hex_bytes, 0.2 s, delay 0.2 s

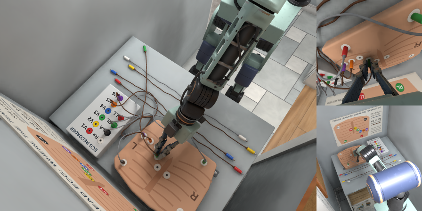R -34 757 145, -44 81 -39, 65 -2 -76, 10. Base. Camera 828, -5 92 39, 100 5 0

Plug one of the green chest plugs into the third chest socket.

7E98027ED800800800F5B800800800
